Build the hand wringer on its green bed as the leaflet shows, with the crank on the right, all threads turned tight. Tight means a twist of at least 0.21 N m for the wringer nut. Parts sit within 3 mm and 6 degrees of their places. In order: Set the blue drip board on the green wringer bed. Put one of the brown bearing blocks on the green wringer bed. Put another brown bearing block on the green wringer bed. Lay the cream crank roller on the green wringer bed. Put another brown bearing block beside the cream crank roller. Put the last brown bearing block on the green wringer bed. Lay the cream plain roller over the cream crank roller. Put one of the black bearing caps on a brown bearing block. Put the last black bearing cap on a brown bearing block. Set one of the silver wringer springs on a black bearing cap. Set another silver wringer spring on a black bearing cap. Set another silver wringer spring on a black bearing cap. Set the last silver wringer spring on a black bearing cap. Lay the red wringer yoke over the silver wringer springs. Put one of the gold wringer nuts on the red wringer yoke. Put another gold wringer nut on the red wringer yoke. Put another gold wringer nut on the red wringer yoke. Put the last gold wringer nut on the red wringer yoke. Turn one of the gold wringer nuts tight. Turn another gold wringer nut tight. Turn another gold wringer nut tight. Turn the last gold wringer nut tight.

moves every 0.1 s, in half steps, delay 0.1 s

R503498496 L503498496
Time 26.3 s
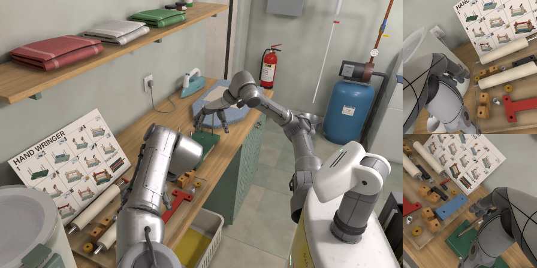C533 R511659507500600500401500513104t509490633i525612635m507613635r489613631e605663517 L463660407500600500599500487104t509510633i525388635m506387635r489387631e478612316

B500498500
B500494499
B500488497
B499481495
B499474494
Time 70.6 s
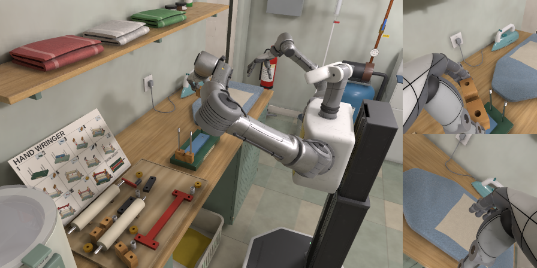C533 R585659657500600500406500535104t509490633i525612635m507613635r489613631e677663646 L504640560530591528570499429081t511497634i525400636m507400635r489453560e512599437

L526558584501464502500t500479500
L520574568501466502500t500479500
L514574544501472502500t500479500e492518572
L508562519501482502500t500479500e492520545
L504540503501490502500t500479500e493516522
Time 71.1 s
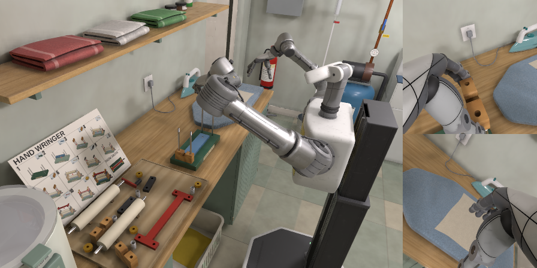C533 R584659657500600500406500535104t509490633i525612635m507613635r489613631e677663646 L509655580520592535588499453081t511497634i525400636m507400635r489453560e512599460

Lt500479500i500510501
Lt500479500
Lt500479500
Lt500479500
L501502497t500479500
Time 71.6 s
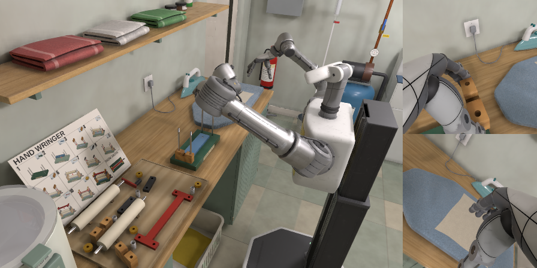C533 R585659657500600500406500535104t509490633i525612635m507613635r489613631e677663646 L510660581518592536590500457081t511497634i526400636m507400635r489453560e511601463

L501506497t500479500
L500508496500498500500t500479500
L500510496t500479500
L501510497t500479500
L502510499t500479500
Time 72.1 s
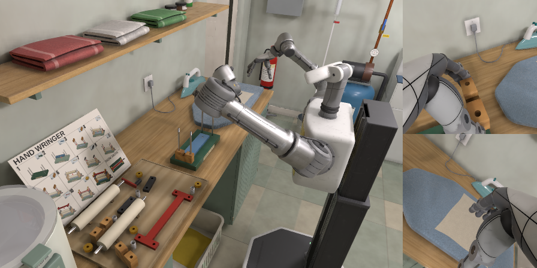C533 R585659657500600500406500535104t509490633i525612635m507613635r489613631e677663646 L509662581517592536591500458081t511497634i526400636m507400635r489453560e510602463

L502508499t500479500
L503508496t500479500
L503508496t500479500
L503508496t500479500
L501510497t500479500
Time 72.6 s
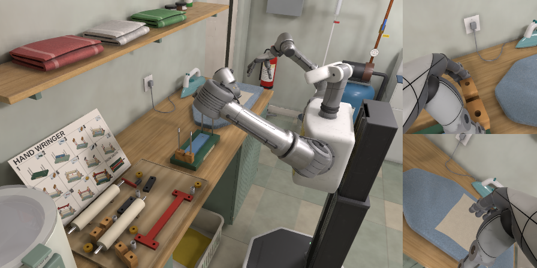C533 R585659657500600500406500535104t509490633i525612635m507613635r489613631e677663646 L509665581517592536591500458081t511497634i526400636m507400635r489453560e510603464

L501510497t500479500
L501510497t500479500
L501508497t500479500
L501506497t500479500
Lt500479500
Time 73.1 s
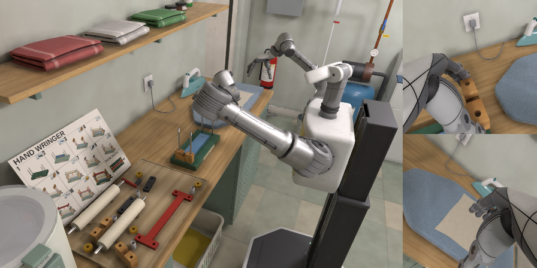C533 R585659657500600500406500535104t509490633i525612635m507613635r489613631e677663646 L509668581517592536591500458081t511497634i526400636m507400635r489453560e509605464

Lt500479500
Lt500479500i499510501
Lt500479500
L503506496t500479500
L503520496t500479500
L501540497t500479500e489522510
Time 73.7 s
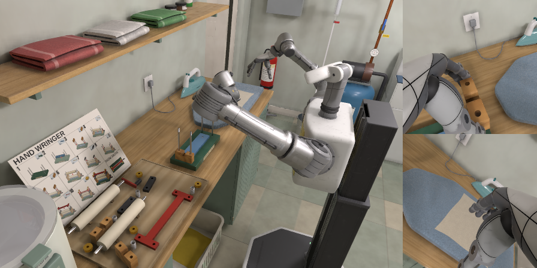C533 R585659657500600500406500535104t509490633i525612635m507613635r489613631e677663646 L509669581517592536591500458081t511497634i526400636m507400635r489453560e508606464

L499558498t500479500e484536513
L501568497t500479500e481544512
L501572497t500479500
L501570497t500479500
L501570497t500479500
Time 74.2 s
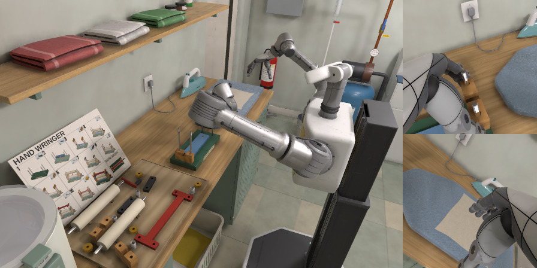C533 R585659657500600500406500535104t509490633i525612635m507613635r489613631e677663646 L509684581517592536591500458081t511497634i526400636m507400635r489453560e504615467

L501570497t501479500i499510500e485554515
L501566497t501479500e488552515
L501554497t501478500e489544510
L501538497t501478500
L501518497t501479500
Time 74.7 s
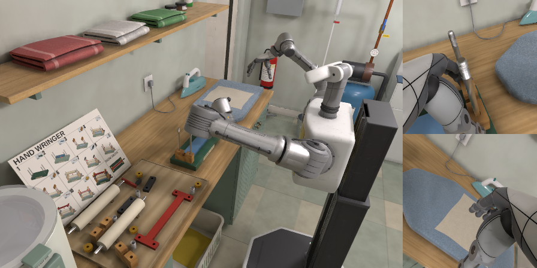C533 R585659657500600500406500535104t509490633i525612635m507613635r489613631e678663646 L509701581517592536591500458080t511497634i526400636m507400635r489453560e501628469

L501506497t501479500
Lt501479500
Lt501479500
Lt501479500
L501498497t501479500
Lt501479500
Lt501479500
Lt501479500
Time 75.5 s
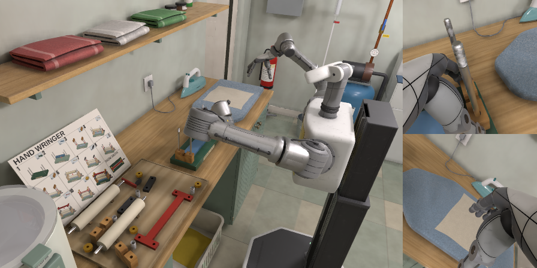C533 R585659657500600500406500535104t509490633i525612635m507613635r489613631e678663646 L509703581517592536591500458080t511497634i526400636m507400635r489453560e500630470

Lt501479500
Lt501479500
Lt501479500
Lt501479500
L501498497t501479500
Lt501479500
Lt501479500
Lt501479500
Lt500483500i499508501m499508500
L501500497t500494500i500503500m500503500
Lt500501500i500499500m500499500
hold
L502498499i500499500m500499500
L502482499t500500501i500499500m500499500
L502460499t500502500i500497500m500497500
L503428496t499503500i500497500m500497500
L503404496e520426492
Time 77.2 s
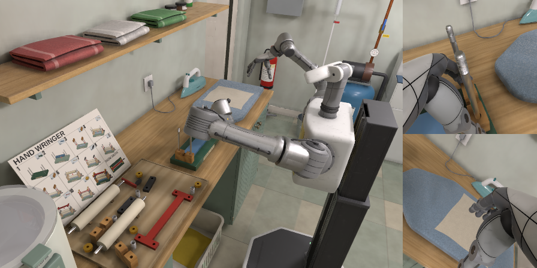C533 R584659657500600500406500535104t509490633i525612635m507613635r489613631e678663646 L509700581517592536591500458086t510501634i526398636m507398635r489453560e501628469

L503390496i500499500m500497500r500501503e528414490
L500388496i500499500r500503507e529420487
L486400478498500501500t500501500i500499500r500503507e525432471
L469414458496500502500i500499500r500502507
L451444433495500503500
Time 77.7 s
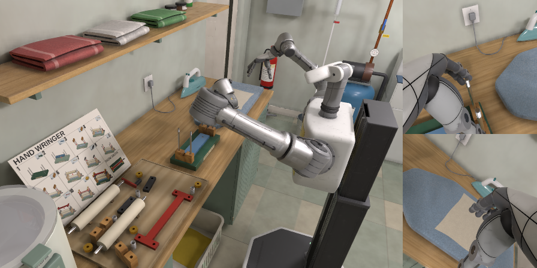C533 R585659657500600500406500535104t509490633i525612635m507613635r489613631e678663646 L508674580517592536591500458093t510503634i526395636m507394635r489456566e506609464

L438468417495500503500r500500503
L432486409495500503500e504492421
L432494409492500502500
L433498411492500502500
L433500411493500504500
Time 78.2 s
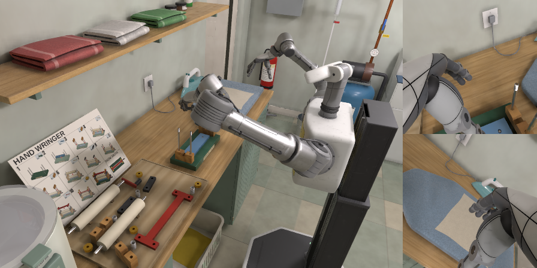C533 R584659657500600500406500535104t509490633i525612635m507613635r489613631e678663646 L494666562515593533591500458094t510504634i526394636m507394635r489457571e508604444

L433504411493500504500e510506436
L430506410491500505500e512504442
L433506411491500505500e511506447
L433508411493500504500e509512448
L433510411493500504500e509512452
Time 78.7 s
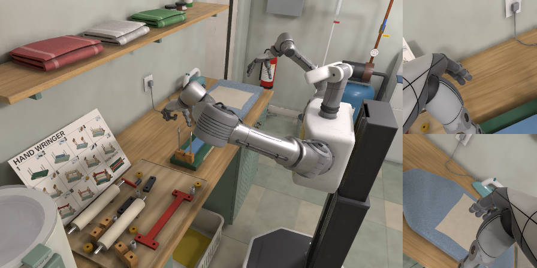C533 R585659657500600500406500535104t509490633i525612635m507613635r489613631e678663646 L474668538512596525590500457094t510504634i526394636m507394635r489457571e510606426

L433512411491500505500
L433512411491500505500
L433514411491500505500
L433514411491500505500e508514469
L433516411493498504500e508512476
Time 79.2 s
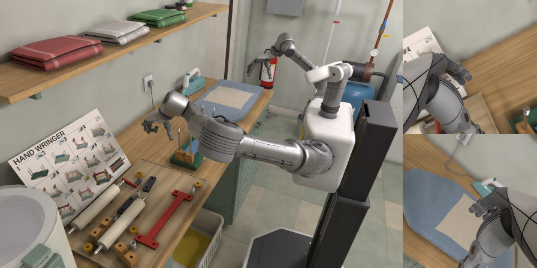C533 R585659657500600500406500535104t509490633i525612635m507613635r489613631e678663645 L456671515509598519590500457094t510504634i526394636m507394635r489457571e513610414

L434516413493498504500e505514479
L433518411491500505500e501518481
L434518413491500505500e499518485
L434520413493500504500e498518488
L434522413493500504500
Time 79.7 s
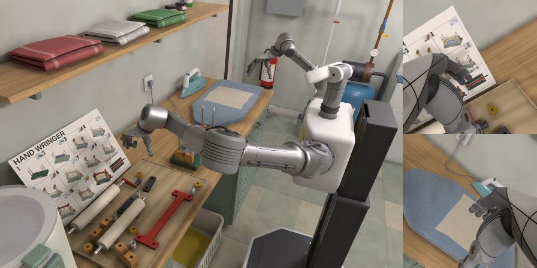C533 R585659657500600500406500535104t509490633i525612635m507613635r489613631e678663646 L438676493506599512590500457094t510504634i526394636m507394635r489457571e514614407

L434526413493500504500
L435526414492498506500
L435528414492498506500
L438532415493500504500e484528508
L438536415493500504500e481528515
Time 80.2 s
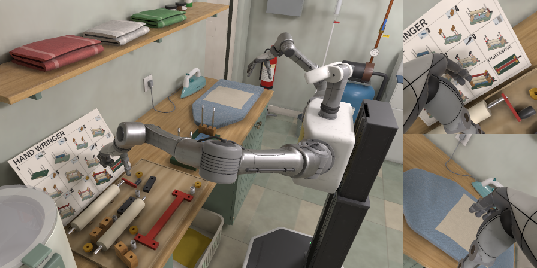C533 R584659657500600500406500535104t509490633i525612635m507613635r489613631e678663645 L420683471503600506590500457094t510504634i526394636m507394635r489457571e513620405

L439540422
L444544428494498505500
L461544448
L479538468496500502500
L493522486
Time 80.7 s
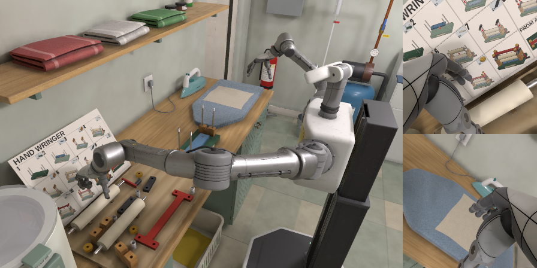C533 R584659657500600500406500535104t509490633i525612635m507613635r489613631e678663645 L405694452500600501590500457094t510504634i526394636m507394635r489457571e508629408

hold
L502498499
hold
hold
hold
